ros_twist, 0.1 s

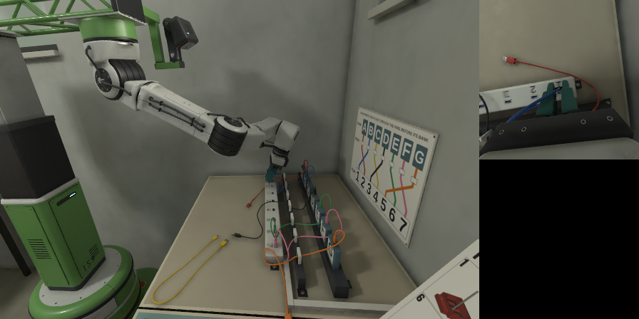R 779 216 78, -35 9 -93, 2 100 9, 14. Base. Camera 752 -680 514, -10 93 -36, 99 9 -6

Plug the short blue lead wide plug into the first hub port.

twist: {linear: {x: 0.010, y: 0.005, z: -0.048}, angular: {x: 0.10, y: -0.13, z: 0.00}}
gripper: {position: 0.008}
cmd_vel: {linear: {x: 0.000, y: 0.000}, angular: {z: 0.00}}
